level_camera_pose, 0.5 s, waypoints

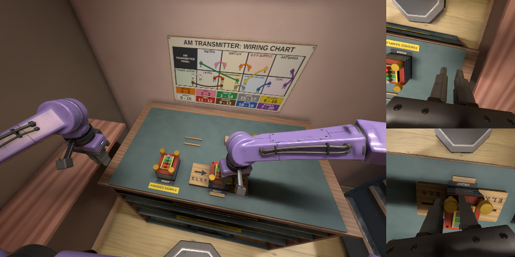R 135 553 239, 0 100 0, -99 0 -11, 30. L -310 461 270, 0 100 0, -98 0 19, 17. Base. Head 5 48. Camera 663, 0 74 67, 100 0 0
R534638310500600500401500489030 L423615317500600500402500519017 B500500500 E500500

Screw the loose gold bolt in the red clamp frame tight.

R534638310500600500487500401030
